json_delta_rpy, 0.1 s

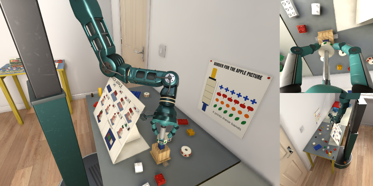R 219 -379 864, 0 0 -100, 81 58 0, 44, tips 0 -30 152, 26 15 152, -26 15 152. Base. Camera -137 -653 1304, 56 69 -47, 78 -62 2

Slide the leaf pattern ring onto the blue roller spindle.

{"arm": {"position": {"x": 0.0, "y": -0.1, "z": 0.7}, "rotation": {"roll": 0.0, "pitch": 0.0, "yaw": 0.6}, "grip": 0.31, "thumb": {"thumb_x": 0.0, "thumb_y": -1.8, "thumb_z": 0.1}, "index": {"index_x": 1.7, "index_y": 1.7, "index_z": 0.2}, "middle": {"middle_x": -1.8, "middle_y": 1.7, "middle_z": 0.2}}}
